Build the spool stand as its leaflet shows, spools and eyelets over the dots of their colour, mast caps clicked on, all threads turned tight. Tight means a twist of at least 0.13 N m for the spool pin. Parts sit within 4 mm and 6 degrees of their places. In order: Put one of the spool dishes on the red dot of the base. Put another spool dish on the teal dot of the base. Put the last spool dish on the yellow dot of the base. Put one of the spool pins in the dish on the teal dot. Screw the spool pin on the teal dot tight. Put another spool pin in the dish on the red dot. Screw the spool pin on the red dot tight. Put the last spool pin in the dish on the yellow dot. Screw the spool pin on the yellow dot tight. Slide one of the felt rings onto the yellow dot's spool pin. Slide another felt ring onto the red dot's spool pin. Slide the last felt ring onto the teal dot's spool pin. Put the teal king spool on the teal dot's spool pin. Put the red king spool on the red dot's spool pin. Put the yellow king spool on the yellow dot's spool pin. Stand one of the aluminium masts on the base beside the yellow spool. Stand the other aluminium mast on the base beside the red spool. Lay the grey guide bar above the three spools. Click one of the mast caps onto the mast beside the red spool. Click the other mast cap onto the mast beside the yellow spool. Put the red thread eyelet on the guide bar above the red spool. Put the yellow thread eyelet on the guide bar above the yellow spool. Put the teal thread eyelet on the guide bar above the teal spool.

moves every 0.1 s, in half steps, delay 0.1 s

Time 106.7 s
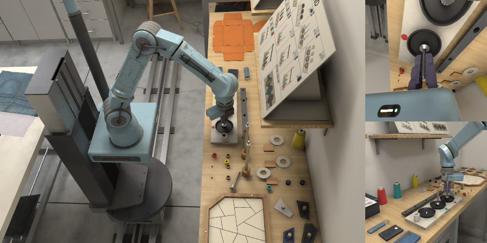C549 R515774485500600500593500537007e449682513

R497502498503614499500
R497502498503616499500
R497502498503616499500
R496502499503616499500
R496502499503616499500
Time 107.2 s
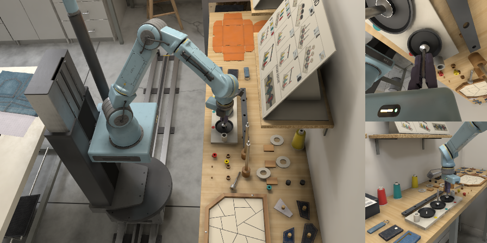C549 R515773484499600500578500438007e453686523

R496502499503616499500
R496502499500616500500e524530554
R494504501500618500500
R494504501502614501500
R494504501502614501500
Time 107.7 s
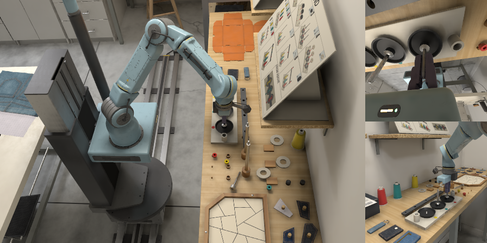C549 R514773484500600500483500402007e458693536

R494504501502604501500
R496504502500578500500
R496504502500550500500
hold
hold
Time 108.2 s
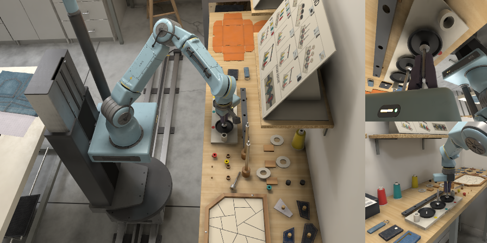C549 R514773484500600500423500436007e464702547

hold
R497504501500502500510
R497504501500502500507
hold
hold
R499498497501486498500
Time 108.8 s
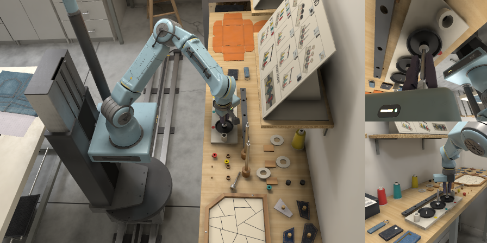C549 R513774484500600500423500437014e464703547

R499498494501456498500
R499498494500426500500
R502498497500402500500
R507498497500392500500
R507498497500388500500
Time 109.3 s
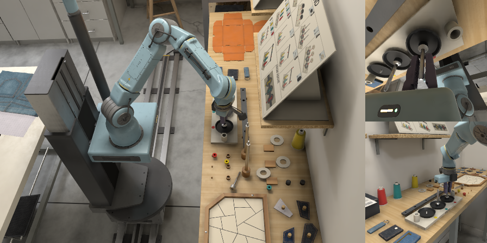C549 R513774483500600500464500407014e460696540

R507500500500388500500
R506500502501388498500
R505500503501388498500
R504498505498390499500
R504498505498388499500
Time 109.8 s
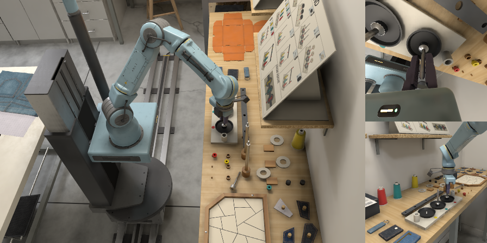C549 R515774483500600501564501423014e455687526

R503500507500388500500
R501500506500388500500
R501500506500388500500
R498500506500386500500
R497500505500388500500
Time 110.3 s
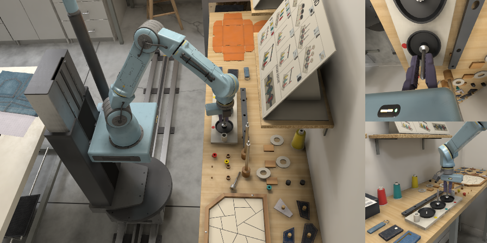C549 R516774485500600500598500519014e451683516

R497500505498388499500
R495500504498388499500
R493500503500388500500
R494498501500390500500
R494500501500388500500
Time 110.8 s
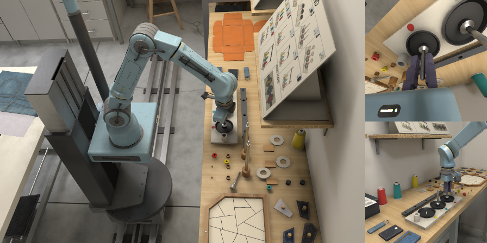C549 R514774486500600500531500595014e447681508

R493500500500390500500
R495500497498394499500
R495500497498394499500
R495500497500392500500
R496500495500392500500e494500484
